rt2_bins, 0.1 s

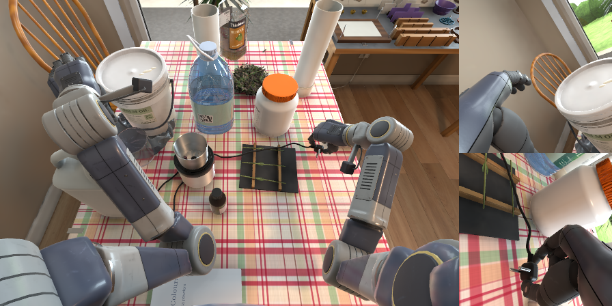R 506 -293 60, 21 -16 -96, 64 77 1, 15, tips 16 26 124, 16 66 125, 6 45 62, -10 42 56, -22 42 51. L 489 300 308, 49 25 -83, -68 -49 -55, 96, tips 15 23 117, 21 -117 118, 4 -117 119, -12 -118 115, -28 -114 95. Base. Head 0 57. Camera 103 0 657, 54 0 -84, 0 -100 0

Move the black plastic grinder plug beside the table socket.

0 128 118 125 129 130 123 255 128 128 128 128 128 128 128 128 128 128 128 128 128 128 128 128 128 128 128 128 128 0 128 128 128 128 128 128 128 128 128 128 128 128 128 128 128 128 128 128 128 128
